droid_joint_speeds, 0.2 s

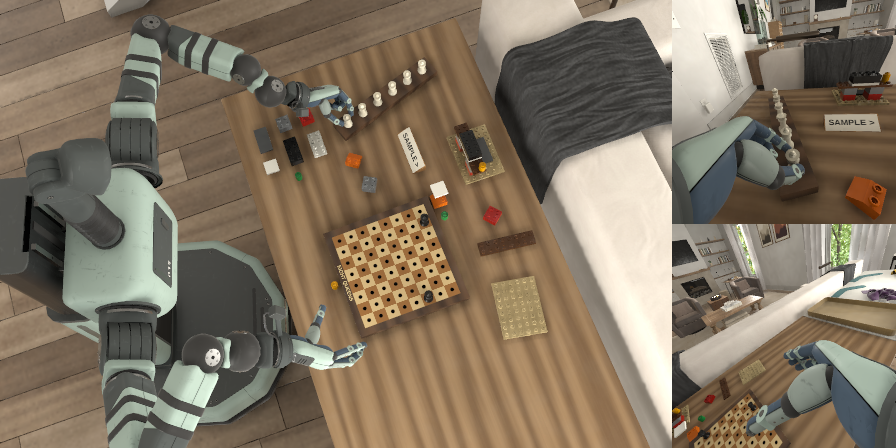R joints 155 61 62 135 67 11 56, 479 -205 344, 55 65 -52, 67 -72 -19, 81, tips 13 -10 103, 18 89 104, 3 90 105, -11 90 102. L joints 167 101 -3 120 25 36 -30, 494 360 54, 47 -46 -75, -70 -72 0, 11, tips 13 -23 104, 13 -55 106, 5 -37 62, -9 -34 55. Torso joints 588. Base. Camera 595 -526 1868, -7 32 -94, 99 -5 -9

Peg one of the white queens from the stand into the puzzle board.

[0.00, 0.00, 0.00, 0.00, 0.00, 0.00, 0.00, 0.00, 0.000, 0.000, 0.000, 0.000, 0.000, 0.000, 0.000, 0.000, 0.000, 0.000, 0.000, 0.000, 0.00, 0.00, 0.00, 0.00, 0.00, 0.00, 0.00, 0.94, -0.004, -0.013, 0.000, 0.000, 0.021, 0.000, 0.000, 0.000, 0.000, 0.000, 0.000, 0.000, 0.000, 0.000, 0.000, 0.00]
